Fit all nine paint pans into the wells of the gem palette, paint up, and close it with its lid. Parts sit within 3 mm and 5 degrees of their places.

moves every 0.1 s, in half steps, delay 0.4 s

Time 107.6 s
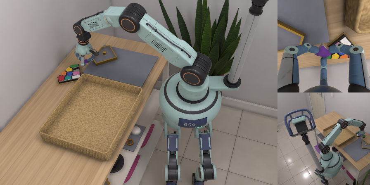C545 R405795611483598509409488460030t500477632i520511632m480511632e483702565

R497504500500502500500
R500500500
hold
R500502500
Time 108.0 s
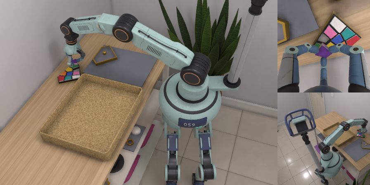C545 R394796612490599507405492471029t500478632i520511632m481511632e476715569

R503512500
R504524499500498500500i484494490
R506534495
R507538493497498500500
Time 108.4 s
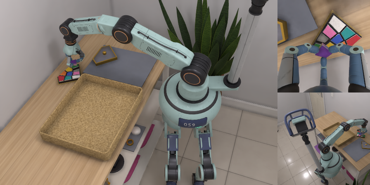C545 R394797612490599507404492472029t500478632i520511632m480511632e476716569

R506530497497498500500
R503522500
R501512499
R501508499
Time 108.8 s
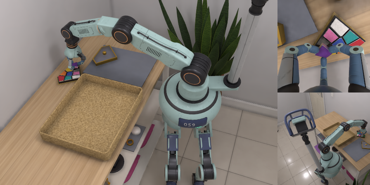C545 R395803611490599506405492470029t500478632i520511632m480511632e475716569

R501506499
R503504497
R503504497
R500502500499500499500m515494491
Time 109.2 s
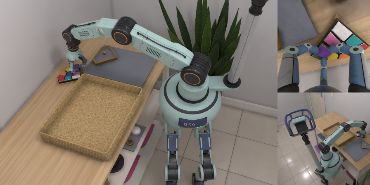C545 R396807611490599506405492470029t500478632i520511632m480511632e475717569

R499502501497500494500
R499504501495500491500
R496504501493500490500
R499502501495500491500
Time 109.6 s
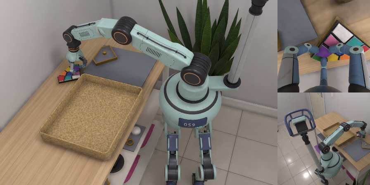C545 R396807610490599505405492470029t500478632i520511632m480511632e475718569

R499502501496500496500
hold
hold
R500500500i483494490
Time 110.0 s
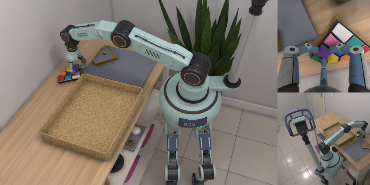C545 R396808611497600501405498470029t500478632i520511632m480511632e473725571

Rt500506497i487495493m512495494
Rt500502499i495498498m504498498
Rt500499500i501500500m499500500
Rt500496500i503502500m497502500
hold
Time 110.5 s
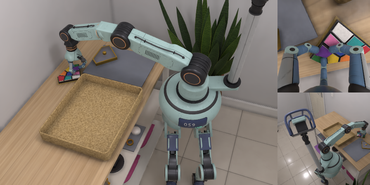C545 R396808611498600500405498470029t500478632i520511632m480511632e473726572

Rm497502500
hold
Rt500499501
R500498500t500498501i502501500m498501500
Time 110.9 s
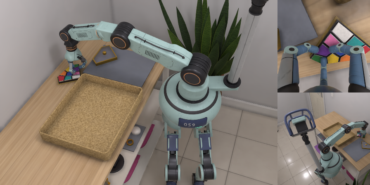C545 R396808611498600500405498470034t500475632i522512632m479512632e473726572

R500484500
R503468503503500503500
R518458511508500515500t500499500
R534452520514500528500
R551454530519500534500
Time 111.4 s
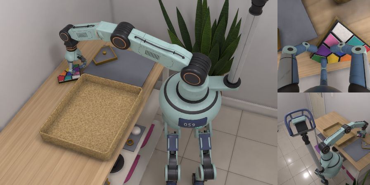C545 R396807611498600500405498470039t500472633i524514633m476514632e473726572

R574466547524500535500
R593480562522500531500
R601492568516502515500
R601498571509502498500
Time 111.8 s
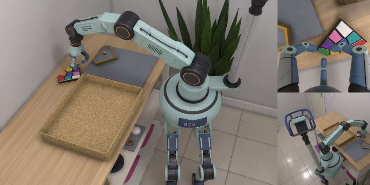C545 R402798615480597510406484469041t500472633i525514633m475514632e483703567

R594502569497502481500
R583502563490502474500
R560502546490502480500
R538502528494500487500
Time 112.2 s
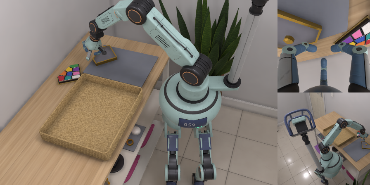C545 R422794630468592521409476467041t500472633i525514633m475514632e496688569

R516502512
hold
hold
R497514503496500498500t500503500i498499500m502499500
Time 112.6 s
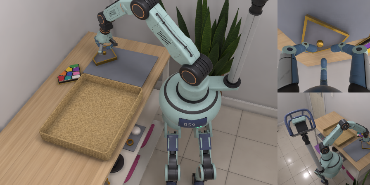C545 R436795640481597516406486469041t500472633i525514633m475514632e500689576

R495526507490500498500t500502499i497499499m502499499
R494534508487500498500t500505498i494497497m506497497
R493534507490500498500t500501499i498499499m502499499
R496530504t500504499i495497498m505497498
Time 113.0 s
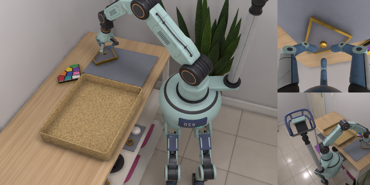C545 R436796640482597515406487469041t500472633i525514633m476514632e499690577

R500524500t500500501i499500501m500500501
R501514499t500503499i495497498m504497498
Rt500498501i502501502m498501502
hold
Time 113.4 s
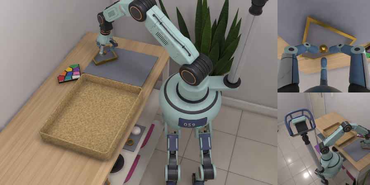C545 R435803642483598508406487470032t500475631i521512631m480512631e496696582

Rt500504501i498499502m502499502
Ri497498501m503498501
hold
Rt500504500i496497500m504498500
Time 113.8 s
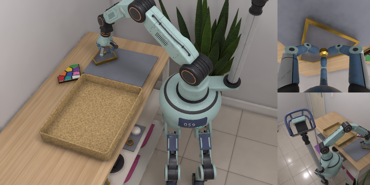C545 R436805641483598508406486470031t500476632i519511632m480512631e496697582

Rt500503500i496497500m504498500
Rt500498500i496497500m504498500
Rt500500499i498499498m502499499
Rt500504497i494497495m506497496
